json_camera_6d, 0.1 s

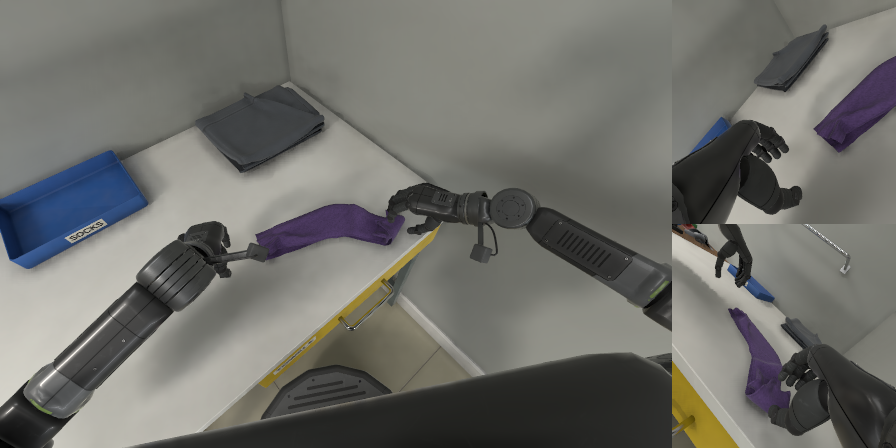R 146 -1 684, -34 37 87, -82 -57 -8, 34, tips 15 22 124, 21 71 125, 4 72 125, -13 72 122, -28 74 110. L -222 67 625, -2 48 88, 26 85 -46, 48, tips 15 -15 125, 21 -79 125, 4 -78 125, -13 -79 121, -27 -81 109. Base. Head -10 56. Camera 1433, 0 -55 -83
{"right": {"position": [0.146, -0.001, 0.684], "rotation": [-0.463, 0.736, -0.494, -0.819, -0.568, -0.079], "gripper": 0.034, "thumb": [0.015, 0.022, 0.124], "index": [0.021, 0.071, 0.125], "middle": [0.004, 0.072, 0.125], "ring": [-0.013, 0.072, 0.122], "little": [-0.028, 0.074, 0.110]}, "left": {"position": [-0.222, 0.067, 0.625], "rotation": [0.965, -0.218, 0.146, 0.262, 0.850, -0.456], "gripper": 0.048, "thumb": [0.015, -0.015, 0.125], "index": [0.021, -0.079, 0.125], "middle": [0.004, -0.078, 0.125], "ring": [-0.013, -0.079, 0.121], "little": [-0.027, -0.081, 0.109]}, "base": [0.000, 0.000, 0.000], "head": [-0.173, 0.978]}

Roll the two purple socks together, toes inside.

{"right": {"position": [0.147, 0.003, 0.689], "rotation": [-0.472, 0.733, -0.489, -0.753, -0.624, -0.209], "gripper": 0.034, "thumb": [0.015, 0.022, 0.124], "index": [0.021, 0.070, 0.125], "middle": [0.004, 0.072, 0.125], "ring": [-0.013, 0.072, 0.122], "little": [-0.028, 0.074, 0.110]}, "left": {"position": [-0.222, 0.067, 0.625], "rotation": [0.965, -0.219, 0.146, 0.262, 0.850, -0.456], "gripper": 0.048, "thumb": [0.015, -0.015, 0.125], "index": [0.021, -0.078, 0.125], "middle": [0.004, -0.077, 0.125], "ring": [-0.013, -0.079, 0.121], "little": [-0.027, -0.081, 0.109]}, "base": [0.000, 0.000, 0.000], "head": [-0.173, 0.978]}
